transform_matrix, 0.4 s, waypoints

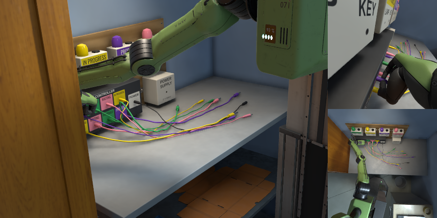R 324 -702 922, 4 -32 -95, -98 -21 3, 0, tips 16 37 106, 19 55 108, 6 45 63, -10 43 56. Base. Camera 813 590 1455, -51 -78 -36, -82 56 -6
matrix: 0.209 -0.977 0.044 0.324 -0.923 -0.212 -0.322 -0.702 0.324 0.027 -0.946 0.922; gripper: 0.000; thumb: 0.016 0.037 0.106; index: 0.019 0.055 0.108; middle: 0.006 0.045 0.063; ring: -0.010 0.043 0.056
base: 0.000 0.000 0.000

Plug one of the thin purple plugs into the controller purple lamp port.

matrix: 0.209 -0.977 0.054 0.326 -0.919 -0.215 -0.332 -0.704 0.336 0.019 -0.942 0.924; thumb: 0.020 0.055 0.094; index: 0.023 0.038 0.095; ring: -0.010 0.043 0.057
